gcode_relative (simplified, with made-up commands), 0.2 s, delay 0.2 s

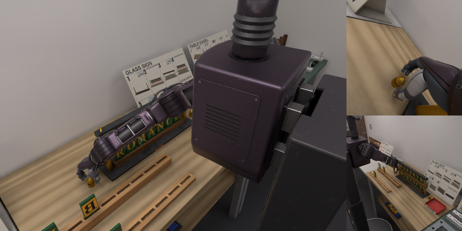R 518 119 32, 0 1 -100, 97 25 1, 49, tips 12 8 105, 20 70 106, 5 69 105, -8 34 56, -18 33 49. Base. Camera -86 394 729, 50 -65 -58, -80 -60 -1

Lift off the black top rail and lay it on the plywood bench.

G91 G1 X0.2 Y0.1 Z6.2 A0.0 B0.0 C0.0 S48.6
